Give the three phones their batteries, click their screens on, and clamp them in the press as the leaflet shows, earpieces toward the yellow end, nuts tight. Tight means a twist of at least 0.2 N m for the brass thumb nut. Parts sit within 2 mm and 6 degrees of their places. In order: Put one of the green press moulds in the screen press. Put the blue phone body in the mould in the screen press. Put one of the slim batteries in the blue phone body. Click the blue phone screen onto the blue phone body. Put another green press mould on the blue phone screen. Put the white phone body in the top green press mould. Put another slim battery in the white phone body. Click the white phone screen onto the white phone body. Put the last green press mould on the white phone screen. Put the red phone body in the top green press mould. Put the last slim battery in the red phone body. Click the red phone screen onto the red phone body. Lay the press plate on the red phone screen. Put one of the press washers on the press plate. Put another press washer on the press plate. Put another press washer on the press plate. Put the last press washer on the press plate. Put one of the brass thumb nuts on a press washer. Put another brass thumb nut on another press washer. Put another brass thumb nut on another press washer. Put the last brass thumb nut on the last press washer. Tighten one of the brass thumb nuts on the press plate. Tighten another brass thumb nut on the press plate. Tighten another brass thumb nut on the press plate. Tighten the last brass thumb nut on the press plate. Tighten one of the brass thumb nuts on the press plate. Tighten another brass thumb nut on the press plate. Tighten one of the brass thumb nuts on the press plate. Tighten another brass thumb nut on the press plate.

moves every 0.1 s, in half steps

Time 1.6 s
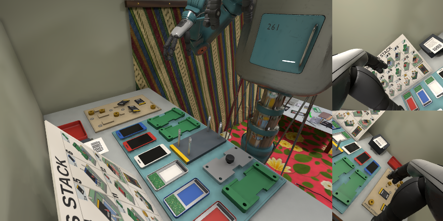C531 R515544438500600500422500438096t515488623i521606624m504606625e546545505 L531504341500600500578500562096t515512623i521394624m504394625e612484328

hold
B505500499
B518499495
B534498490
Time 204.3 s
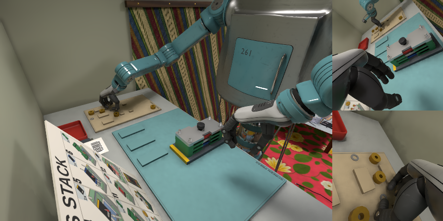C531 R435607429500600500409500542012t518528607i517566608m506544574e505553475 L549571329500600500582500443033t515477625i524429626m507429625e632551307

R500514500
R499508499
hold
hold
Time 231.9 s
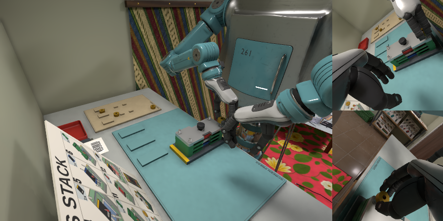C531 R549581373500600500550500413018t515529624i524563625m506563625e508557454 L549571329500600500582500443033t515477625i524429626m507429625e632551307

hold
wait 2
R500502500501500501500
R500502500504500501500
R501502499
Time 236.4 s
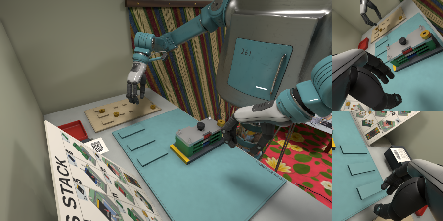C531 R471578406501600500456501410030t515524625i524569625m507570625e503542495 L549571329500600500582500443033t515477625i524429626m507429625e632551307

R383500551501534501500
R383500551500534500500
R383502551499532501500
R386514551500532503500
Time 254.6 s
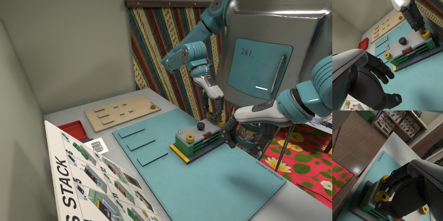C531 R541582383500600500550500413018t516530624i524563625m507563625e509558467 L549571329500600500582500443033t515477625i524429626m507429625e632551307

hold
hold
hold
R499500501
R499498501
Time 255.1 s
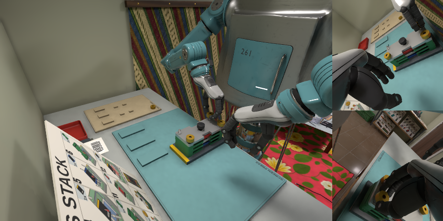C531 R541582383500600500550500413018t516530624i524563625m507563625e509558467 L549571329500600500582500443033t515477625i524429626m507429625e632551307

R499496501
R500496500
hold
hold
R500498500
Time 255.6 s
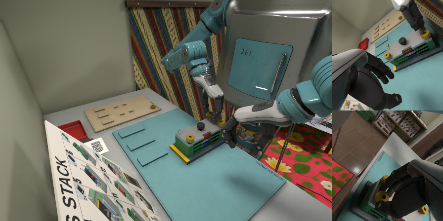C531 R541581384500600500550500413018t516530624i524563625m507563625e508558467 L549571329500600500582500443033t515477625i524429626m507429625e632551307

R499498501
R500498503499498499500
hold
R500500500500500500500
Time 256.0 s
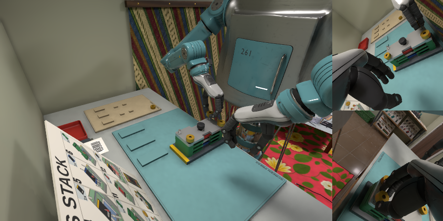C531 R541581384500600499551499414018t516530624i524563625m507563625e508558468 L549571329500600500582500443033t515477625i524429626m507429625e632551307

R500504500
R500508500
R500510500
R500510500
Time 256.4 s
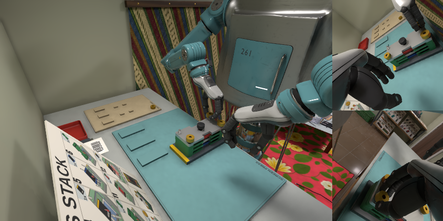C531 R541583384500600500550500414018t516530624i524563625m507563625e509558468 L549571329500600500582500443033t515477625i524429626m507429625e632551307

R500510500
hold
R500502500
hold
hold
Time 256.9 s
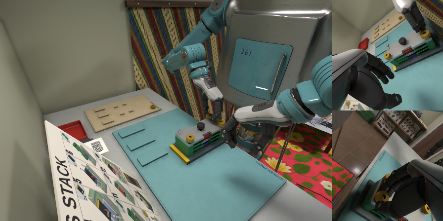C531 R541584384500600500550500414018t516530624i524563625m507563625e509559469 L549571329500600500582500443033t515477625i524429626m507429625e632551307

R499500501500524500500
R499502501500548500500
R500502500500568500500
R500502500500574500500t501510498i499494499m499496499
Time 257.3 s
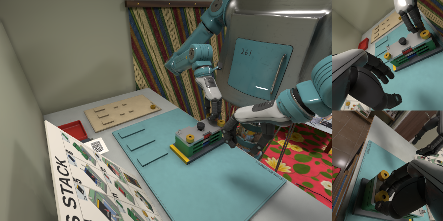C531 R541584384500600500515500401018t516530624i524563625m507563625e514563471 L549571329500600500582500443033t515477625i524429626m507429625e632551307

R499500501500550500500t501503499i500498499m500499499
Rt500499500i500501500m500501500
Rt500499500i500501500m500501500
R500500500500500500500t500498500i500502500m500502500
Rt500498500i500502500m500502500
Rt500496500i499504500m500503500
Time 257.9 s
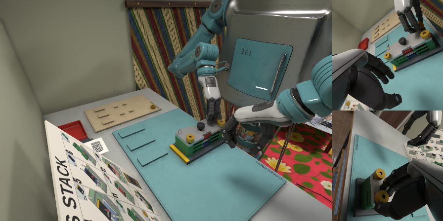C531 R541584384500600500500500400023t516527624i525566626m507565625e518566470 L549571329500600500582500443033t515477625i524429626m507429625e632551307

Rt500498500
Rm500502500
Rm500502500
Rt500499500i500501500m500502500
R500498500m500502500
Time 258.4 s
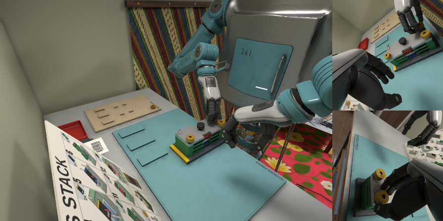C531 R541584384500600500500500400029t516525624i524569626m507569625e518566470 L549571329500600500582500443033t515477625i524429626m507429625e632551307

R497492500m500501500
R487476505500494500500
R471466514500486500500
R438472533500476500500
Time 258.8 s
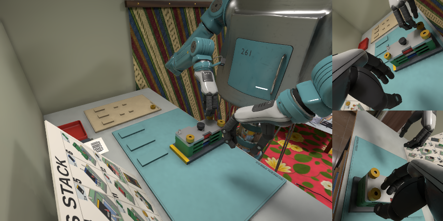C531 R537579386500600499508499400030t516525624i524570626m507570625e514563471 L549571329500600500582500443033t515477625i524429626m507429625e632551307

R407486548500470500500
R394496560500466500500
R393498567500464500500e474436585
R397500577500464500500e485440576
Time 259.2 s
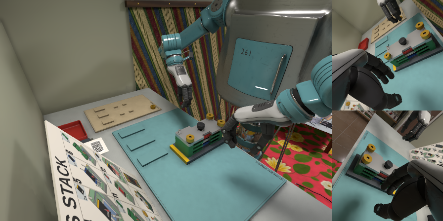C531 R514578399500600499532499405030t516525624i524570626m507570625e506550488 L549571329500600500582500443033t515477625i524429626m507429625e632551307

R402500584500464500500e492444566
R408500589501464499500
R415502596503462500500
R424506601501462501500
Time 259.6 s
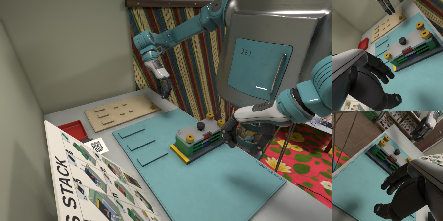C531 R495578418500600500556500417030t516525624i524570626m507570625e504539500 L549571329500600500582500443033t515477625i524429626m507429625e632551307

R434514602501464501500
R453548584501464501500
R470580559501466501500
R486586530503476500500
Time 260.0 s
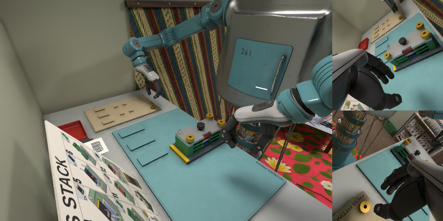C531 R485589434500600499574500433030t516524624i524570626m507570625e506536505 L549571329500600500582500443033t515477625i524429626m507429625e632551307

R495568512503486500500
R500536503
R501512501
hold
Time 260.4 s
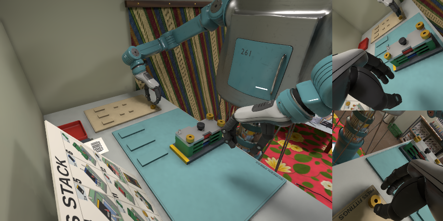C531 R485596435500600500577500436030t516524624i524570626m507570625e506540502 L549571329500600500582500443033t515477625i524429626m507429625e632551307

hold
R499512499
R499526499
R501530499
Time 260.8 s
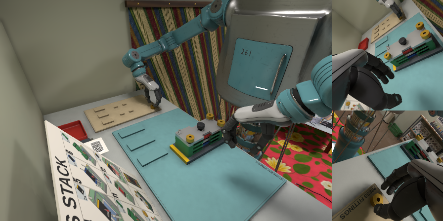C531 R485599435500600500577500436030t516524624i524570626m507570625e507541501 L549571329500600500582500443033t515477625i524429626m507429625e632551307

R500528500
R500522500
R500514500
R500506500
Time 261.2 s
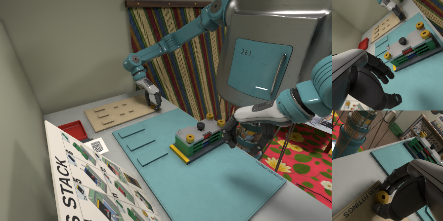C531 R485603435500600500577500436030t516524624i524570626m507570625e507543501 L549571329500600500582500443033t515477625i524429626m507429625e632551307

hold
Rt500503500i500496500m500497500
Rt500505500i500494500m500495500
Ri500493499
Rt499504500i500492499m500495500
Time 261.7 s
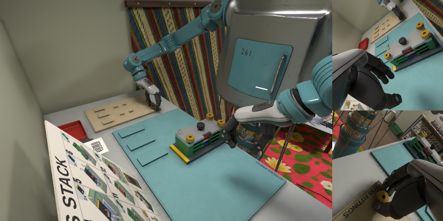C531 R485603435500600500577500436022t516528624i524565626m507565625e507543500 L549571329500600500582500443033t515477625i524429626m507429625e632551307

Rt500499500i500497500m500495500
Rt500502500i499498500m500499500
Rt501508498i499497499m500499499
Rt501513496i499495498m500498498
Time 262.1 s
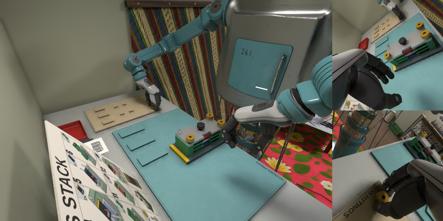C531 R485603435500600501577500436020t515529624i524564626m507564625e507543500 L549571329500600500582500443033t515477625i524429626m507429625e632551307

Rt501510497i499496498
Rt501509498i499494499m499496499
Ri499493499
hold
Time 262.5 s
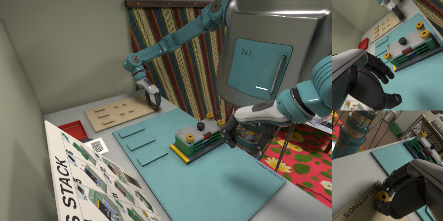C531 R485603435500600500577500436018t515530624i524563626m506563625e507543500 L549571329500600500582500443033t515477625i524429626m507429625e632551307

hold
Rt501510498
hold
Rt501511497m500496498
Ri499493498
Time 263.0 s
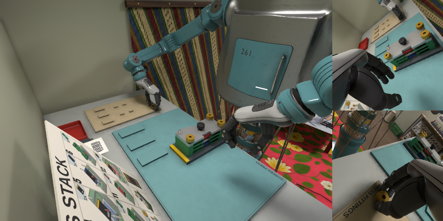C531 R485603435500600500577500436018t515530624i524563626m506563625e507543500 L549571329500600500582500443033t515477625i524429626m507429625e632551307

R500500500
R500486500
R503464497500502500500
R504434487499506501500t502511497
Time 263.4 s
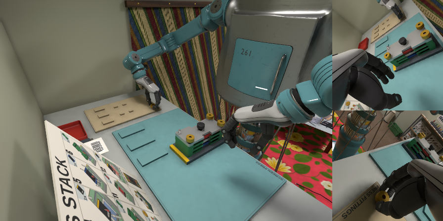C531 R485600434500600501577500436018t515530624i524563626m506563625e507542501 L549571329500600500582500443033t515477625i524429626m507429625e632551307

R509414473500510500500
R517412448500512500500
R528420425499512499500
R536444403499512499500
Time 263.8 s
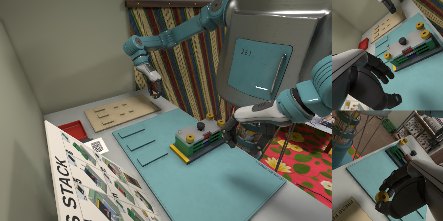C531 R489582424500600500571500430018t515530624i524563626m506563625e504539499 L549571329500600500582500443033t515477625i524429626m507429625e632551307

R539468392500514500500
R540484385500514500500t502512497i498492497
R541494383499514499500m500495498
R544498383499514499500t502513496
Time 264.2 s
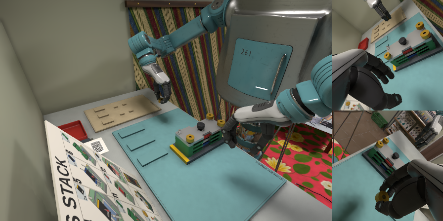C531 R498578401500600501564501423018t515530624i524563626m506563625e500545482 L549571329500600500582500443033t515477625i524429626m507429625e631551307

R543500385500514500500m500495499
R541500383499514501500
R541500386497514500500
R536502401497512500500
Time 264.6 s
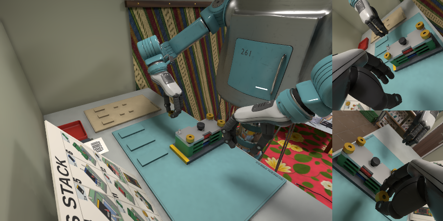C531 R507578376500600501556501417018t515530624i524563626m506563625e500549461 L549571329500600500582500443033t515477625i524429626m507429625e631551307

R529508421499510501500
R517514448500508500500
R509516473
R504512490497502500500
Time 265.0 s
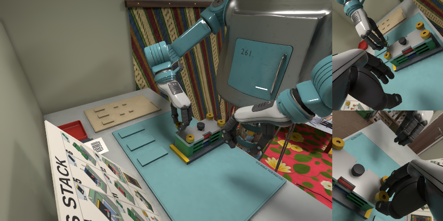C531 R512580364500600501551501414018t515530624i524563626m506563625e503550451 L549571329500600500582500443033t515477625i524429626m507429625e631551307

hold
hold
hold
hold
R499502501497500503500
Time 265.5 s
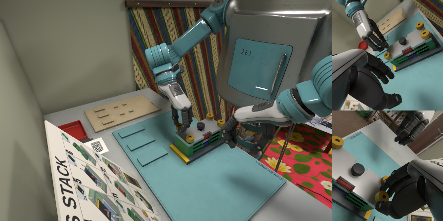C531 R512581364500600500551500414018t515530624i524563626m506563625e503551451 L549571329500600500582500443033t515477625i524429626m507429625e632551307

R499502501496500502500
hold
R501502501
R500506500
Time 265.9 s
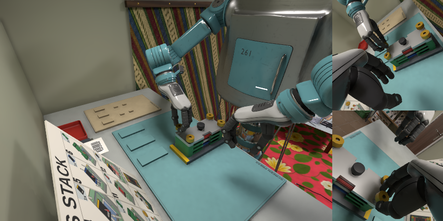C531 R512581364499600498551499414018t515530624i524563626m506563625e503552452 L549571329500600500582500443033t515477625i524429626m507429625e632551307

R500508500
R500508500
R500508500
R500508500
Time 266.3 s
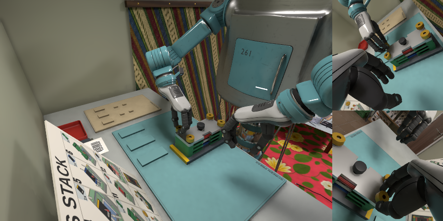C531 R512583364499600498551499414018t515530624i524563626m506563625e504552452 L549571329500600500582500443033t515477625i524429626m507429625e632551307

R500506500
R500504500
hold
hold
R500500500500524500500 L476500497t500499500i500501500m500501500
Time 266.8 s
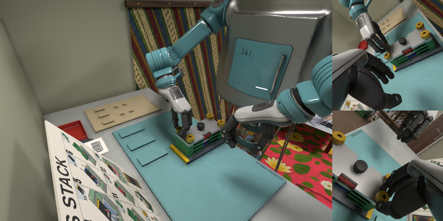C531 R512584364499600498551499414018t515530624i524564626m506563625e504552453 L549571329500600500582500443033t515477625i524429626m507429625e632551307

R500502500501548501500 L447500495500498500500
R500502500500568500500 L415500498500496500500
R500502500500578500500 L398500508500494500500
R500500500500578500500 L414498544500494500500
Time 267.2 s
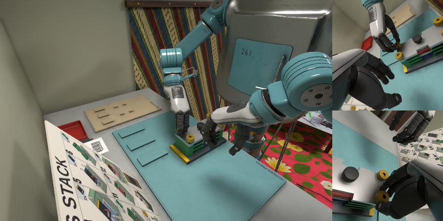C531 R512584364499600499508499400018t515530624i524563625m506563625e508557456 L533571329500600500583500445031t516476625i524430626m507430625e616552309

R500500500500566500500t501509498i499494498m500496498 L447498582499494501500
R500500500500540500500t500503499i500498499m500499499 L499500605499494501500
R500502500500508500500t500499500i500501500m500501500 L542500611499494501500
R500504500501460499500i500502500m500501500 L569500609
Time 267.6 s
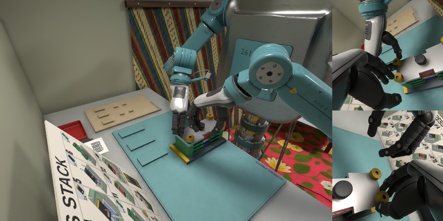C531 R512584364499600499478499402020t515529624i524564625m506563625e512561455 L530571349500600499586500449031t516476625i524430626m507430625e609556315

R501506501503420497500t500499500i500502500m500502500 L577502603501496501500
R500504503501402499500t500498500i500502500m500503500 L577510594503494500500e531538534
R499502501500398497500t500496500i500503500m500504500 L572520584501494499500
R500500500500398497500t500498500 L551534557
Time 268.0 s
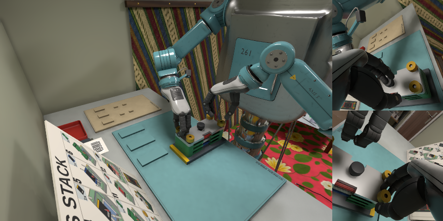C531 R512585364500600501541501409025t515527624i524567625m506567625e504552454 L546573369500600500588500452031t516476625i524430626m507430625e616563321

R499498499500398500500t500499500m500502500 L524544527
R499498499500398500500 L508532510
R501500499500396500500 L503512503500500500500
R503500500500396500500m501503501 L500502500
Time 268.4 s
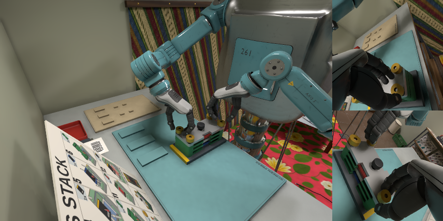C531 R512585364500600500592500461028t515526624i524569625m506569625e502543438 L549579373500600500588500452031t516476625i524430626m507430625e620566324

R501498499500404500500m500501500e513444409
R499498499500440500500t500499500
R499500499501478501500m500499500
hold
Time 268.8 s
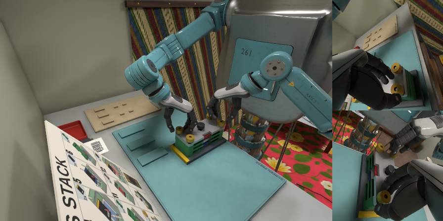C531 R512585364500600500600500506029t515525624i524569625m506569625e504536426 L549580373500600500588500452031t516476625i524430626m507430625e620566324

R500500500
hold
L501508499
L501516499
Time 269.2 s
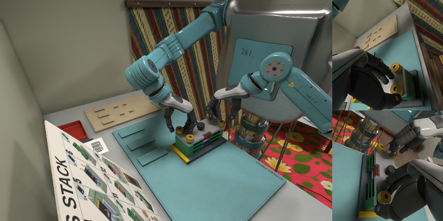C531 R512585364500600500600500506029t515525624i524569625m506569626e504536426 L549581373500600500588500452031t516476625i524430626m507430625e621566324

L501520499
L499518499
L500514500
Rt500502500i500497500m500497500 L500510500t500497500i500505500m500503500
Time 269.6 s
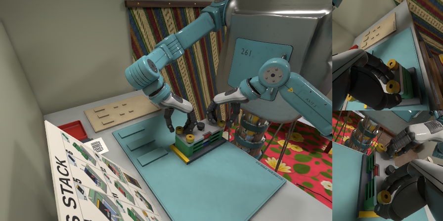C531 R512585364500600500600500506029t515525624i524569625m506569626e504536426 L549584373500600500588500452031t516476625i524430626m507430625e623567324

R501500499t500504500i500495500m500494500 L500506500t500495500i500507500m500505500
Rt500504500i500495500 Lt500495500m500505500
Rt500504500m500499500 Lt500499500i500503499m500501500
Ri499498499m500497498 Lt500495499i499504499m500502499
Rt501510497i499495498m500494497 Lt500491497i499506498m500504498
